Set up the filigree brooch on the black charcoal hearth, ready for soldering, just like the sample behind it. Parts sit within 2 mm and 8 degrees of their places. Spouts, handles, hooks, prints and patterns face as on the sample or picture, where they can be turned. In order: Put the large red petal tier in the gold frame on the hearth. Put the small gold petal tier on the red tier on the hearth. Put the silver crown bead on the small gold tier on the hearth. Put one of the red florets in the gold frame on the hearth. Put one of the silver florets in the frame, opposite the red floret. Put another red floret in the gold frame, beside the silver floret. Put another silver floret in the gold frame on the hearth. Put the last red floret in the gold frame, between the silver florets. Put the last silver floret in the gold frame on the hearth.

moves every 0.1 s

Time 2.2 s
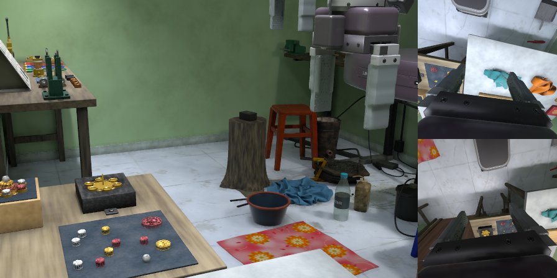C516 R541516493500600501540500408094e588424529 L542537393499600499540500408094e592441423

R501499501 L501499501
B503498500
B510493500
B520485500
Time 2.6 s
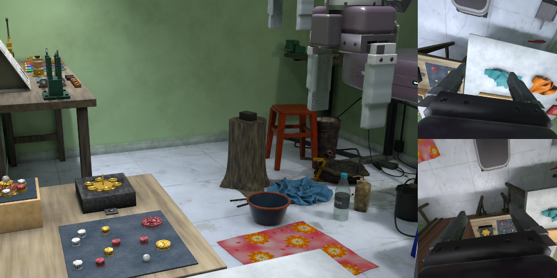C516 R539516493500600501540501408094e586424529 L540537394499600500540500408094e590441423

B530478500
B538472500
B545467500
B550463500
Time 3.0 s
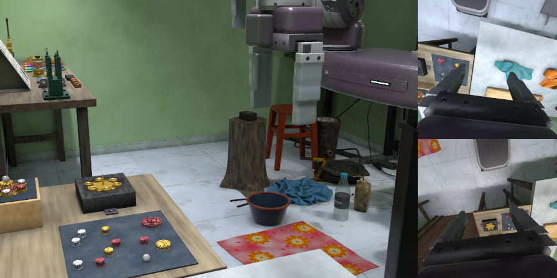C516 R518516498500600501540500408094e568424534 L519537399499600500540500408094e571441427

R500500500 B553461500
B554461500
B553462500
B550464500
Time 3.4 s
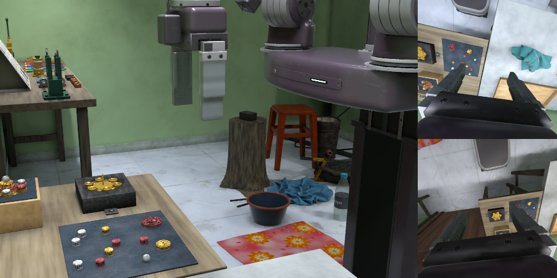C516 R490516504501600501540500408094e541424539 L491537405500600500540500408094e544441433

B544467500
B537472500
B529479500
B519486500
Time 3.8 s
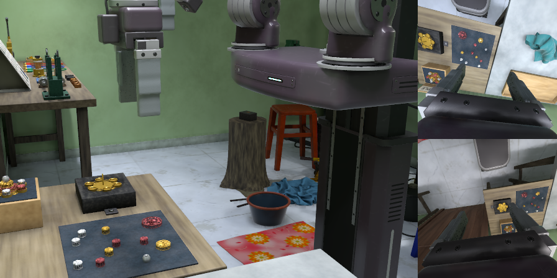C516 R472516509501600500540500408094e522424544 L473537409500600499540499408094e525441438

B509493500
hold
hold
hold
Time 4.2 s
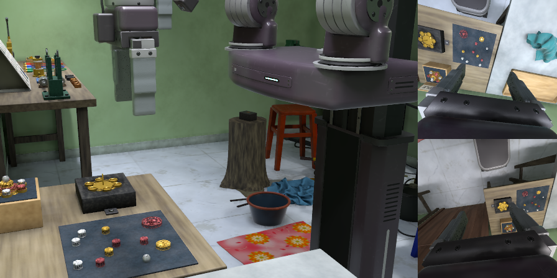C516 R472516509500600500540500408094e519424545 L473537409499600499540500408094e522441439

hold
hold
hold
hold
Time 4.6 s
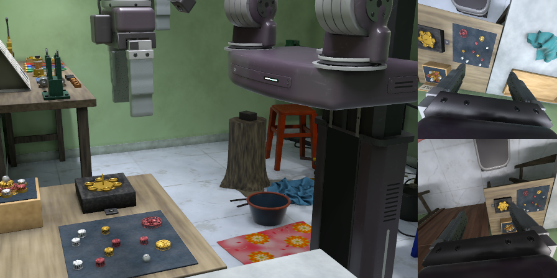C516 R471516508501600501540500408094e519424545 L472537409500600500540500408094e522441439

hold
hold
hold
hold
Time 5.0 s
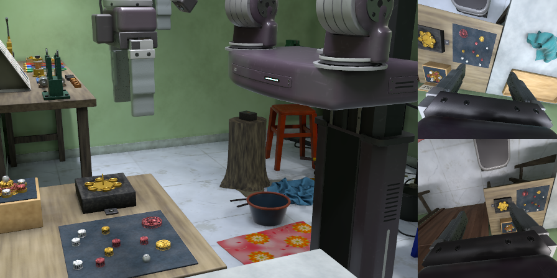C516 R471516508500600501540500408094e519424545 L472537409499600500540500408094e522441439

hold
hold
R500499505 L501504505500500500460
R498499510 L501510511500500500460
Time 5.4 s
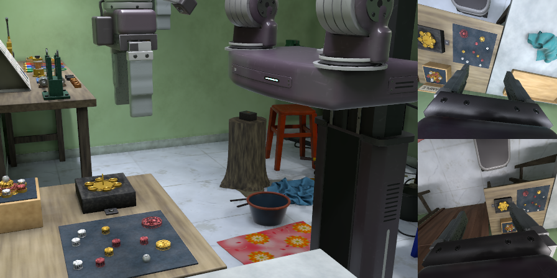C516 R471516509500600500540500408094e519424545 L472539410500600500540500408064e522441439

R495500518 L501521520500500500466
R493500526 L501529527
R491499533 L501536534
R490499535e503497505 L501538536
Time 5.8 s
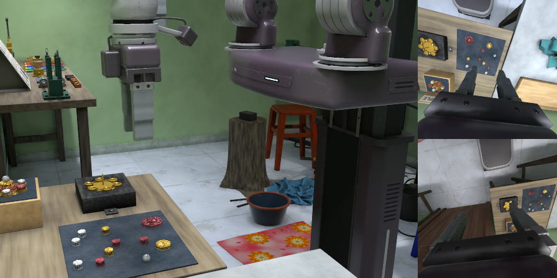C516 R467516520501600500540500408094e521424547 L472552422500600499540500408045e518444442

R492500531e501497503 L501539536
R493500524e500498502 L500540535
R496499517e501500501 L501543533
R498499511e501500501 L502544531
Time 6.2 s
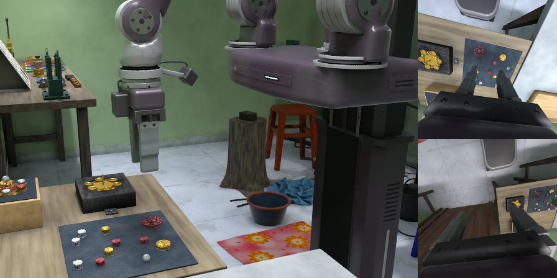C516 R465516529501600500540500408094e521423548 L472570436500600499540500408045e509452446

R500499505e500500500 L502543526
Re500500500 L501541521
L500536513
L501530506500500500500
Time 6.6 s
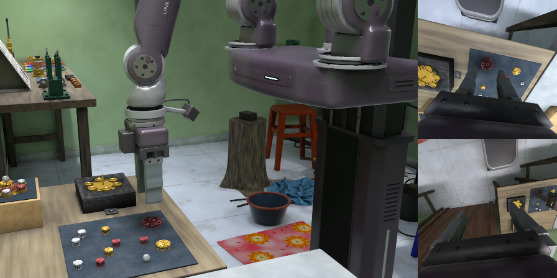C516 R464516530501600500540500408094e521423549 L472587444500600500540500408045e500464450

L501520502
L501512500
L501505500
hold
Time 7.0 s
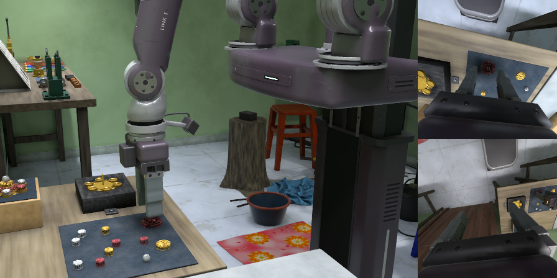C516 R465516530501600500540500408094e521423549 L472591444500600500540500408045e498469449

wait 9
R502499500
L502499500
hold
hold
R501499501
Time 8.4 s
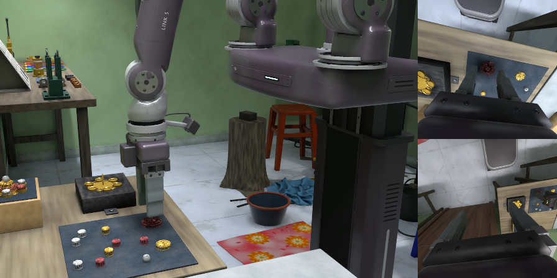C516 R465516530501600500540500408094e521423549 L473591444500600500540500408045e498469449

hold
L502503500
L503508499
L503511499
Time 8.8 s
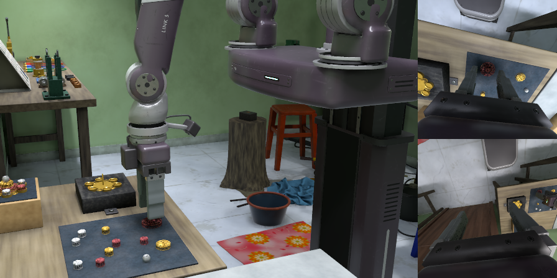C516 R465516530501600500540500408094e521423549 L473593444500600500540500408045e497471449

L502511500
L500508500
L501505500
L501502500
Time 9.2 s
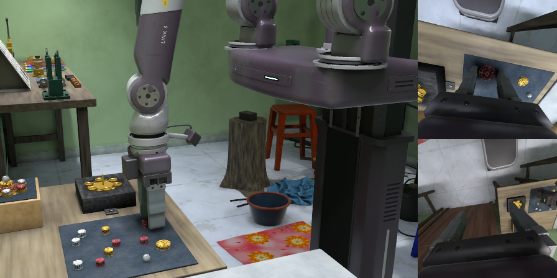C516 R465516530501600500540500408094e521423549 L473597444500600500540500408045e496474449

hold
hold
L500499500500500500497
R501499500 L500499500500500500496
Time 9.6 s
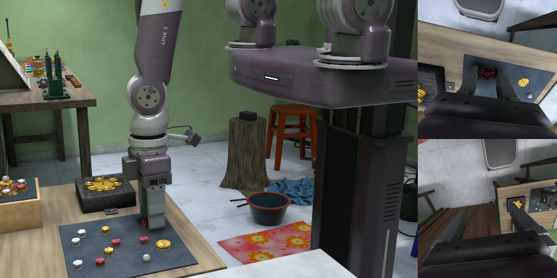C516 R465516530501600500540500408094e521423549 L473597444500600500540500408041e496474449

L501499500500500500497
hold
L501499501500500500497
hold
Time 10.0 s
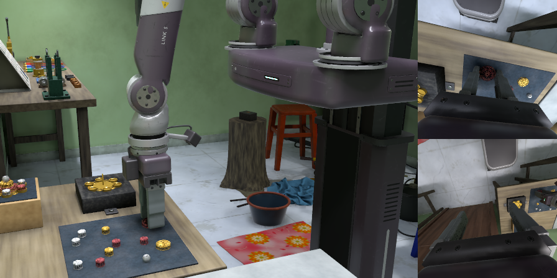C516 R465516530501600500540500408094e521423549 L473597444500600500540500408036e496474449

L501499500500500500497
hold
hold
hold
L500493500500501501500
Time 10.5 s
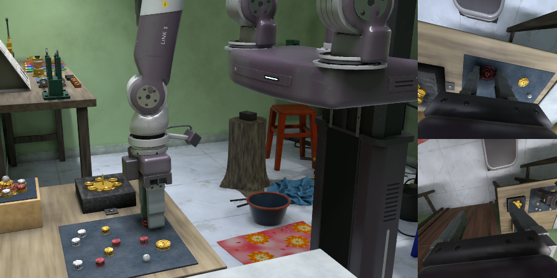C516 R465516530501600500540500408094e521423549 L473597444500600500540500408036e496474449

L500486501500502501500
L496477505500503500500
L491472512500503500500
L481474522500503500500
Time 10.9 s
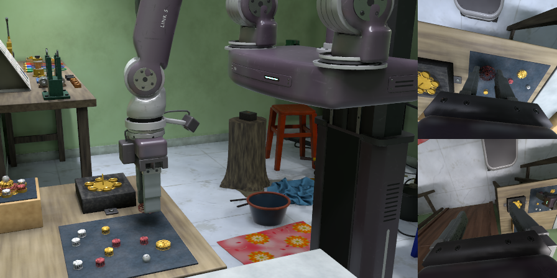C516 R465516530501600500540500408094e521423549 L471589446499600500536500407036e498467451

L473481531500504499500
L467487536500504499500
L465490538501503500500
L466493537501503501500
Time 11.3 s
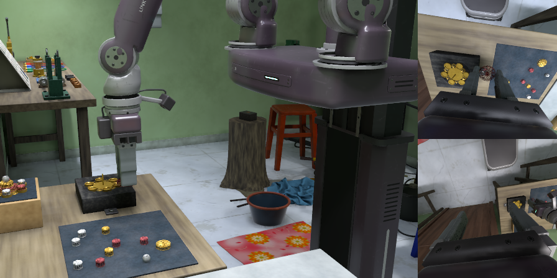C516 R465516530501600500540500408094e521423549 L458582460500600499532499405036e496467461

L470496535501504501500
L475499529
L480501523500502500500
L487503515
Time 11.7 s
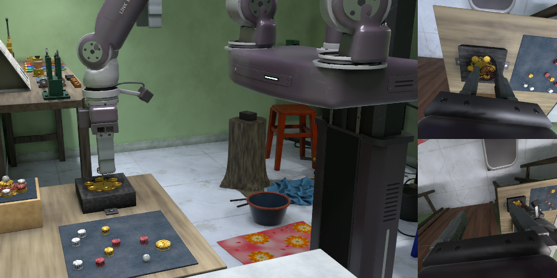C516 R465516530501600500540500408094e521423549 L448582472500600500528500404036e492472469

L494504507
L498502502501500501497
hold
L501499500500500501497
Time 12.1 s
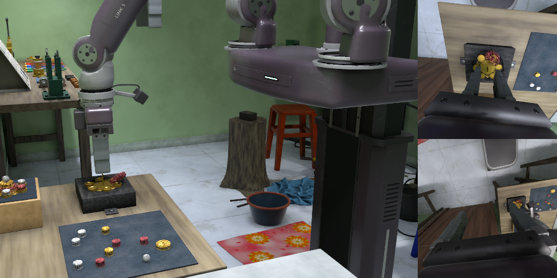C516 R465516530501600500540500408094e521423549 L445583475500600500527500404030e492474470

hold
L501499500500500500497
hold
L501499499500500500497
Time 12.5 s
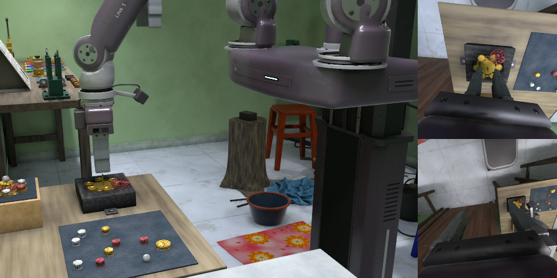C516 R465516530501600500540500408094e521423549 L445583475500600500527500404025e492474470

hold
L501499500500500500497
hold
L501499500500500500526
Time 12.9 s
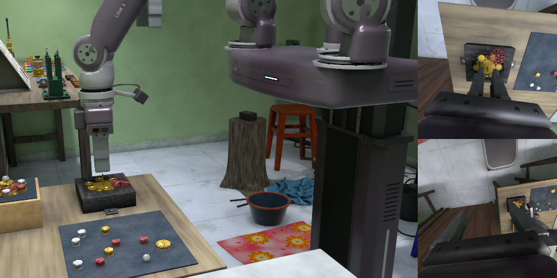C516 R465516530501600500540500408094e521423549 L445583475500600500527500404019e492474470

hold
hold
hold
hold
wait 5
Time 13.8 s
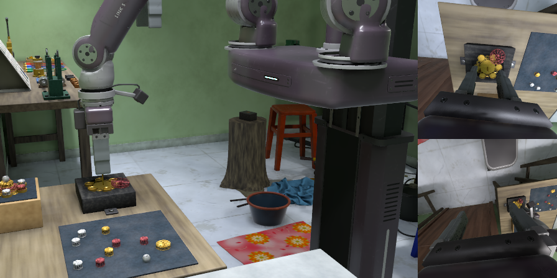C516 R465516530501600500540500408094e521423549 L445583475500600500527500404045e492474470

L505498499500504500500
L509498498500508500500
L516499496500511500500
L521500495501513501500
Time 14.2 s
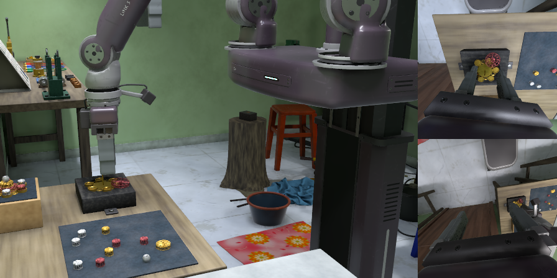C516 R465516530501600500540500408094e521423549 L449583474500600500515500401045e493472470

L522502495501515500500
L517503496500515500500
L510505498500512500500
L504505500500509500500
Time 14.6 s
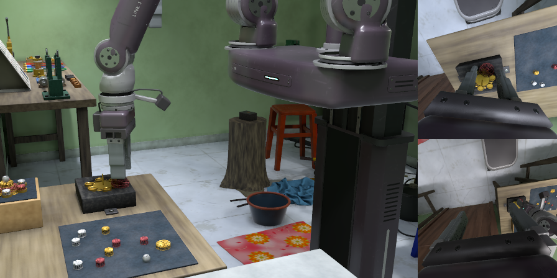C516 R465516530501600500540500408094e521423549 L455585473500600500496500400045e495470469

L502503500500505500500
L501500500500502500500
hold
hold
hold
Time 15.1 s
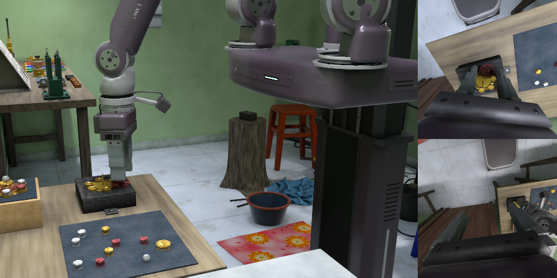C516 R465516530501600500540500408094e521423549 L455585473500600500492500400045e494471469

L500500500501504502500
L500502500502508504500
L500503499503512506500
L500503500504513507500
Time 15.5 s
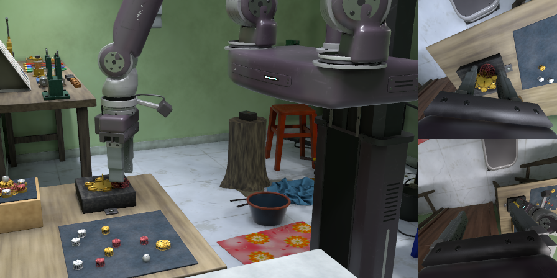C516 R465516530501600500540500408094e521423549 L454586473495600503482502402045e495470468

L500503500503512506500
L500503500502510505500
L500504500502506503500
L500505500
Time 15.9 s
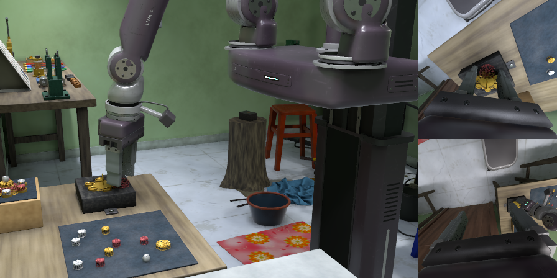C516 R465516530501600500540500408094e521423549 L454588473489599508468504405045e495471466

L501505500
L501504500
hold
hold
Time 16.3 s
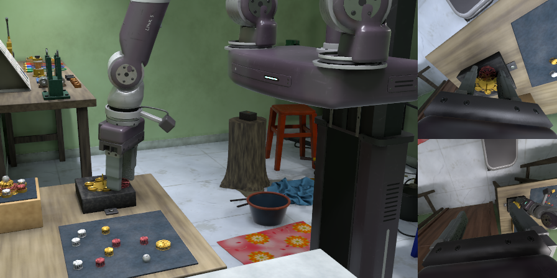C516 R465516530501600500540500408094e521423549 L454590473489599508468504405045e495472466

L501499500500500500497
hold
L501499500500500500497
hold
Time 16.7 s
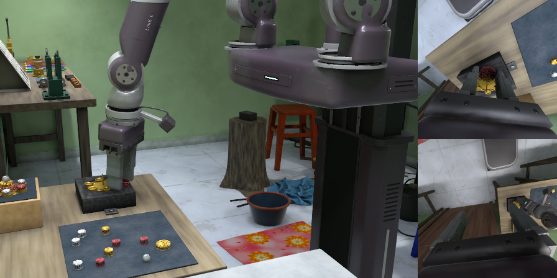C516 R465516530501600500540500408094e521423549 L454590473489599508468504405039e495472466

L501499500500500500497
hold
L500499500500500501497
hold
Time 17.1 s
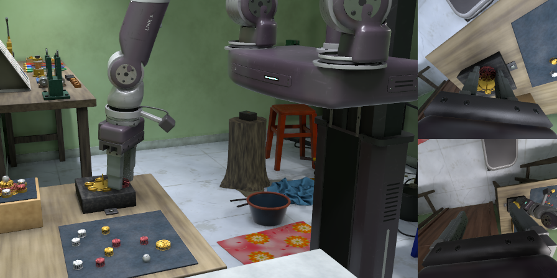C516 R465516530501600500540500408094e521423549 L454590473489599508468504405036e495472466

hold
L501499500500500500496
L501499500500500500508
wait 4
R498500498499500502500 L501493499
R494502496498499505500 L501487499500499500500
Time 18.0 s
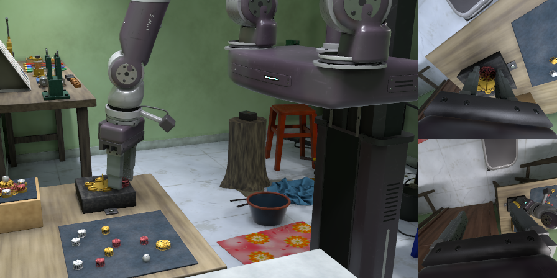C516 R464516530500600500540500408094e521423549 L454589473488599508468504405036e495472466

R489505493497498510500 L500485499498495504500
R483507490496497514500 L500488499496492508500
R480508489495497517500 L498489499498490511500
R478508488494497518460 L497489499500489513500
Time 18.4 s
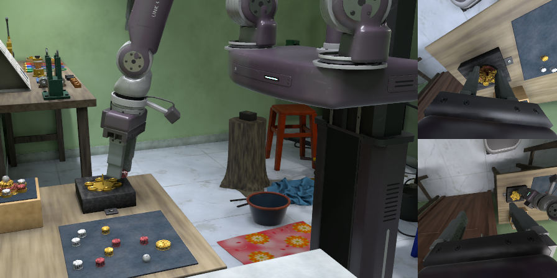C516 R457519527482598494543502410094e522423549 L453584473478598504478499403036e498466468

R479507488494497517460e501500500 L497491499502490513500e520498500
R481506489495497515470e495499498 L498493499503491512500
R483506489495497515500 L499492499504491512500e516500498
R481506488495497517500e496499499 L498490499506491513500e508496498
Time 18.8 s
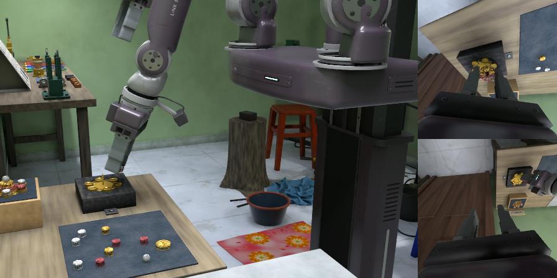C516 R449523522462591486546506411046e520423548 L452580472460592503492500400036e505465468

R479508487494497518500e485503494 L497491499508491514500
R479508486494496518500e480504492 L496491499510492513500
R479508486494495518500e476506491 L496490499513494510500
R481509485492493516500e473510492 L496490500516496507500
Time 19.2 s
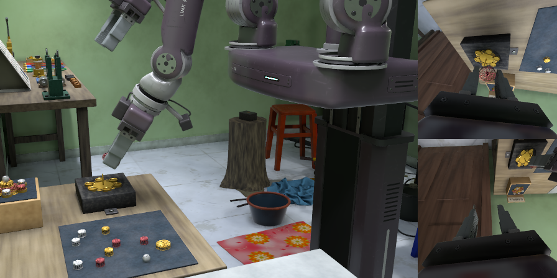C516 R439526517441578476549510413046e512425545 L450576472444582510502514401036e507464465

R483509483490491511500e469512494 L497491500518497504500
R485511482489487505500e464512497 L498492500518498502500
R487513481489485500500e461513499 L498492499519499500500
R489514481490484497500e461515501 L497492498519499499500
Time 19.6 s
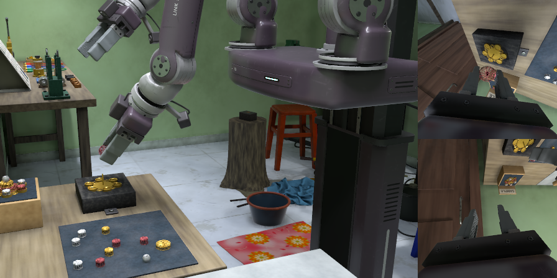C516 R433531509441567455562503422046e498430543 L448573472441575529505539408036e505464457

R491514482491483496500 L497493498519499498500
R492514482491483496500 L498493498518499497500
R494515482491483496500 L498494497518500497500
R495515481491484496500 L497494496519500497500
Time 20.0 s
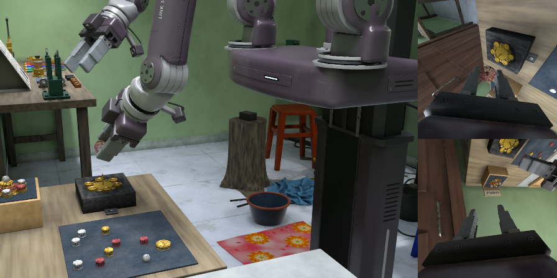C516 R429537501458563435579489439046e482438544 L447570471443568547508561421036e502466448

R497515481491484496500 L497494496519500496500
R499516481490484496500 L497494496518500496500
R500516482490484496500 L496494496518500496500
R502515482489484496500 L496494496518500496500
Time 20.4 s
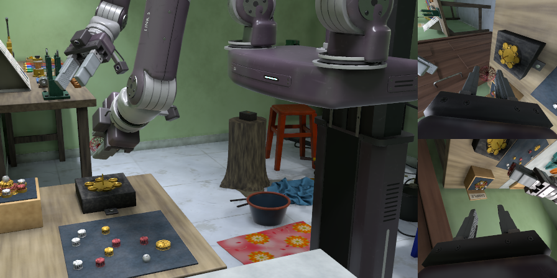C516 R428544493479555419589477461046e469449544 L445568469447556564512579440036e499472440

R504515482489484497500 L497494496519500496500
R506514482489485497500 L497493495519500497500
R508514482488486497500 L497493495518500497500
R510513483488486498500 L497493495518501496500
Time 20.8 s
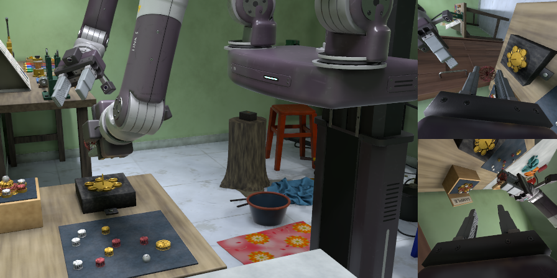C516 R429550485501541409594467486046e458463542 L443566467451540577517591463036e498480433

R511513484488486498500 L497494495518501495500
R512513484487486498500 L497493495518501496500
R514513485486487497500 L498493495518501496500
R515512486486487497500 L501493496518501496500
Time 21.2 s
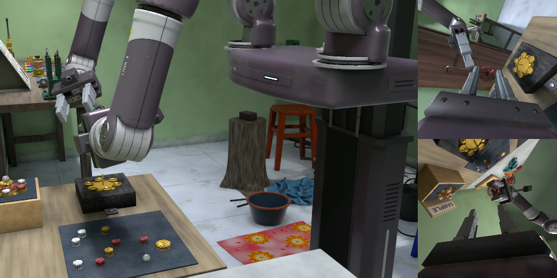C516 R434556479521523405593464512046e451480539 L442564465455522586524596488036e496489428

R515510487487488498500 L504493498517502496500
R516510488487489498500 L507494501517503496500
R514508490488491498500 L507496502514503496500
R510506493491494498500 L506498502510502497500
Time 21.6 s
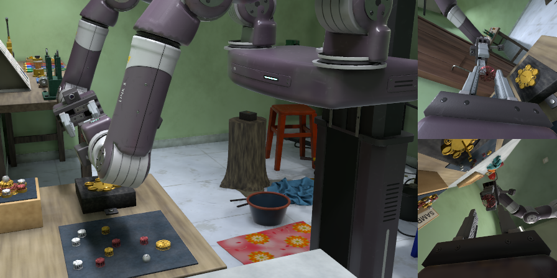C516 R440560474537504407588465533046e449496534 L444562464459504591530595509036e496498426

R506503496495497499500 L504498502506501499500
hold
hold
hold
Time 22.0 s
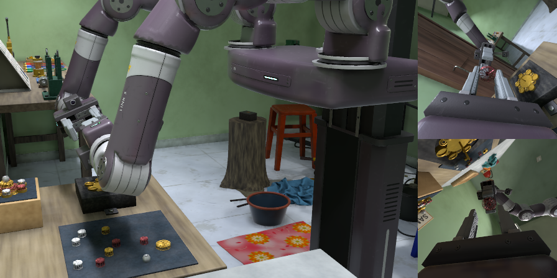C516 R441561473539500408586466537046e449500533 L445561465460500592531594514036e496500426

hold
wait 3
R504499497499499500500
R507499494
R510500490
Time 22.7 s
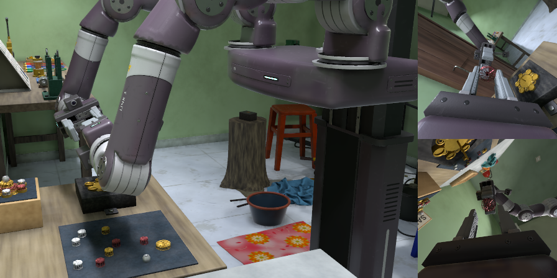C516 R442561471540499408586466538046e449500532 L445561465460500592531594514036e496500426

R511500487499500500500
R509500487
R506499489
R504499492
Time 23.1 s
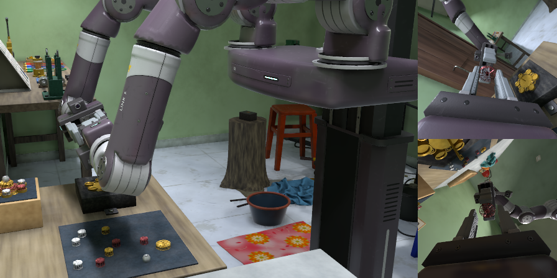C516 R445562466540498408586466538046e451501528 L445561465460500592531594514036e496500426

R504499494
R503499497
R502499498
hold
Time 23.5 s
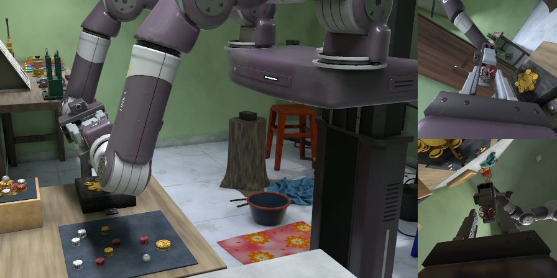C516 R446562464540498408586466538046e451500527 L445561465460500592531594514036e496500426

hold
R501499501500500500497
R501499501500500500496
hold
R501499500
hold
